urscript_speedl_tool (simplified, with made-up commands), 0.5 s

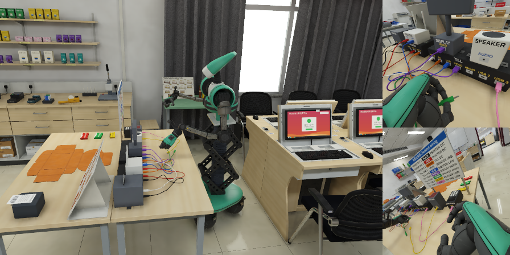R -182 718 2489, 26 41 -87, -96 0 -28, 15, tips 17 26 106, 17 68 108, 6 43 74, -10 40 66, -22 39 60. L -195 881 1907, -46 85 24, 45 -1 89, 0, tips 18 -36 106, 19 -56 108, 6 -45 63, -10 -43 56, -22 -42 51. Base. Camera 934, 1 35 94, 100 -3 0

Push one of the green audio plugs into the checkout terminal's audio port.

right: speedl(in_tool([0.000, 0.000, 0.000, 0.00, 0.00, 0.00]), a=5)
right: rq_move(216)
right: set_thumb([0.000, 0.000, 0.000])
right: set_index([0.000, 0.000, 0.000])
right: set_middle([0.000, 0.000, 0.000])
right: set_ring([0.000, 0.000, 0.000])
right: set_little([0.000, 0.000, 0.000])
left: speedl(in_tool([0.050, -0.054, 0.047, 0.49, 0.00, -0.83]), a=5)
left: rq_move(255)
left: set_thumb([0.000, 0.000, 0.000])
left: set_index([0.000, 0.000, 0.000])
left: set_middle([0.000, 0.000, 0.000])
left: set_ring([0.000, 0.000, 0.000])
left: set_little([0.000, 0.000, 0.000])
set_base([0.000, 0.000, 0.000])
